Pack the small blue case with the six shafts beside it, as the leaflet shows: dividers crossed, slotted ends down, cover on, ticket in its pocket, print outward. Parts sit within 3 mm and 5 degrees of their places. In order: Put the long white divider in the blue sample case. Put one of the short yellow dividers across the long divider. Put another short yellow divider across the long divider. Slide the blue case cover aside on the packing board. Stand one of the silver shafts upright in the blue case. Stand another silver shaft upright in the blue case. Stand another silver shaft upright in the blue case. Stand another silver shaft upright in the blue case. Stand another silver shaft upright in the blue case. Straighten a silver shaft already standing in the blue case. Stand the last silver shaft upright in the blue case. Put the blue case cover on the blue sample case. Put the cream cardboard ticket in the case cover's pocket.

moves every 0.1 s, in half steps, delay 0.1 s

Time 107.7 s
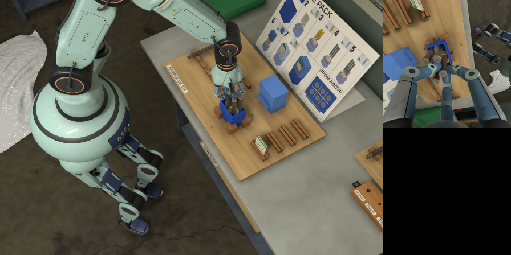C559 R510777444500600501405500531008t500478646i506503645m493502645e447655439

hold
hold
Rm513487489
hold
hold
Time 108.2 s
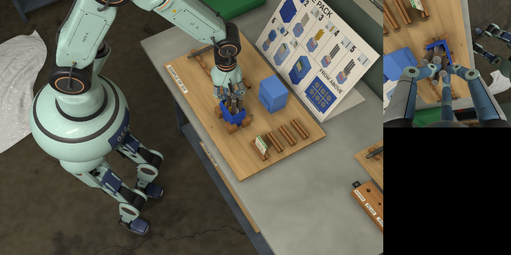C559 R510777444501600501405500531008t500478647i507502645m493502645e447655439

R500506498501498498500
R498512499
R498508500500500498500
Rt500518491i488488491m513487490
hold
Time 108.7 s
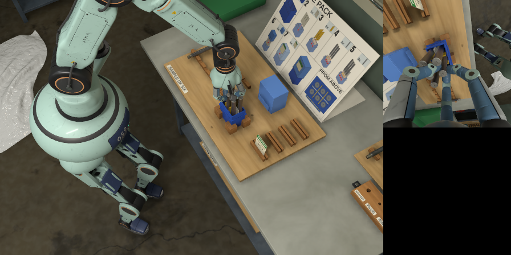C559 R510779444502600501405502531008t500478647i506502645m493502645e448656439

hold
Rt500497500i504503500m496502500
Rt500495500
Rt500495500i504503500m496503500
Ri504503500m496503500
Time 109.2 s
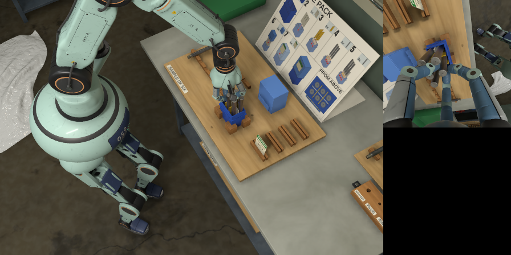C559 R510779444502600501405502531015t500474647i509504645m491503645e447656439

R500502500t500501500i505502500m496503500
Rt500505499i505502499m495502499
Rt500509499i505503500m495502500
Rt500504499i504503500m495502500
Rt500500501i503502501
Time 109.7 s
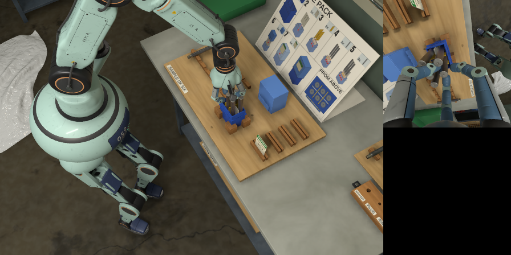C559 R510779444502600501405502531021t500479646i515507645m484507645e448656439

Rt500497501
Rt500497501i501501501m499502501
hold
R500498498
R500486498
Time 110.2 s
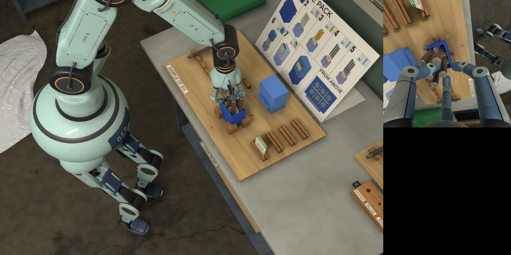C559 R510779444502600501405502531027t500476647i518509646m482509646e448656439

R500468500
R502448501
R505432503499500502500
R510424508
R515426511499500502500i500501501m500501501
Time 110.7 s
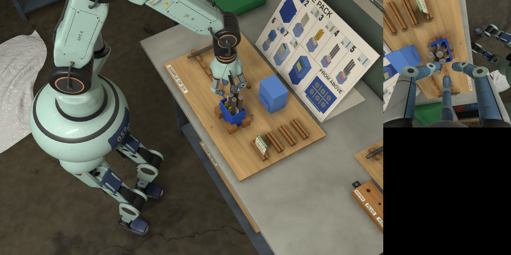C559 R511766445502600500405502531027t500476647i518509646m482510646e442652439

R514442509499500504500
R510462506
R505482503
hold
hold
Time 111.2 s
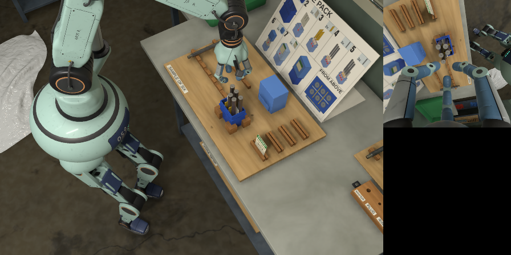C559 R513754446500600500405500531028t500476647i518510647m482511647e438651440

hold
hold
Rt500503500m495503500
Rm490506503
Rm490506503
Rm490506503
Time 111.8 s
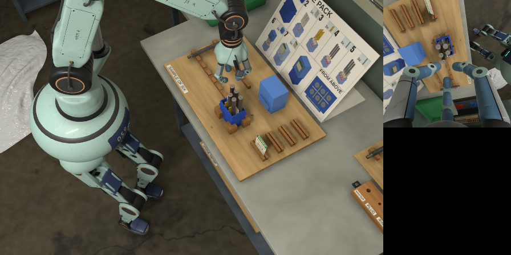C559 R513754446500600500405500531031t500478647i518510647m476514648e438651440

Rm490506502
Rm489506502
Rm489506501
Rm489506501
Rm489506500
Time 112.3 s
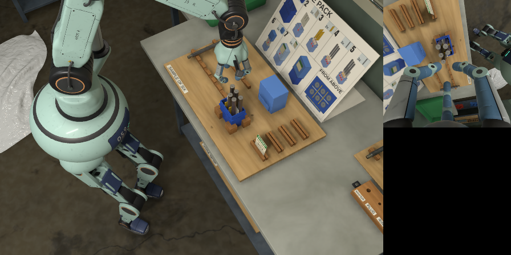C559 R513755446500600500405500531042t500479647i518510647m461523651e438651440

Rm489506500
Rm489506499
Rm489507499
R501502498498502500500m489507498
R503512495498510500500m489506497
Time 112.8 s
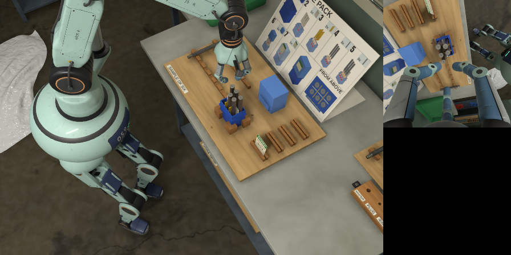C559 R513755446500600500405500531055t500479647i518510647m444532651e438651440

R504524493500522500500m489506497
R507538488500536500500m489506496
R510550483500548500500m490506496
R510554483500550500500m490506495
R510552483500548500500m492505496
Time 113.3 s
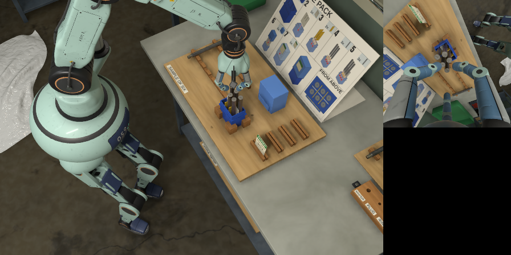C559 R515764443499600499419500558067t500479647i518510647m429541646e443653439

R507538488500536498500m494504497
R504524493500524498500m496502498
R501510496
R500504498500504500500
hold
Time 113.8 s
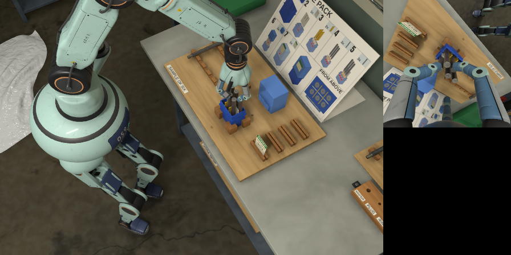C559 R517771441500600499435500576072t500479647i518510647m421545642e449656439

hold
hold
R500516500
R500532500
R500534500
R500526500
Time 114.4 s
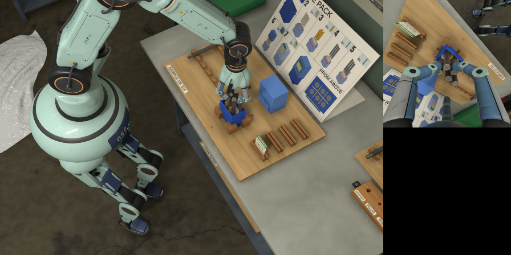C559 R517775441500600499435500576073t500479647i518510647m421545642e451658439

R500514500
hold
hold
R500500500t500508500i495497500
hold
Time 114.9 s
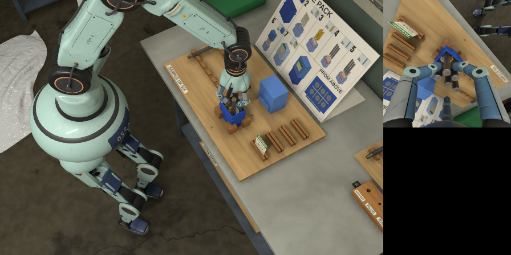C559 R517779441500600499435500576072t500479647i518510647m421545642e452659439

Ri495497500
Rt500504499i495497499
Rt500505498i493495498
Rt500507497i492495497
Rt500508497i492494496
Rt500510496i492493495
Rt500511495i492492495
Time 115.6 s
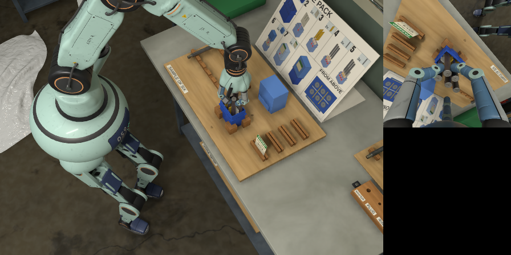C559 R517778441500600499435500576065t500485647i513509648m421545642e452659438

hold
hold
R500498502
R500494500
R499494496502500500500
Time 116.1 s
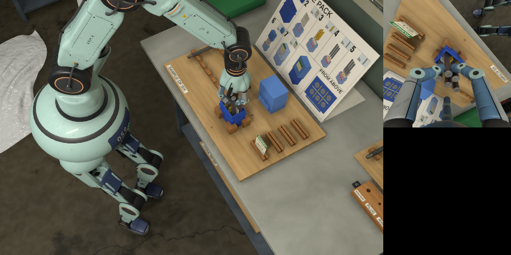C559 R517778441500600499435500576064t500487646i513510648m421545642e452659439

R500496492
R501500494
hold
R500502500
R500504500
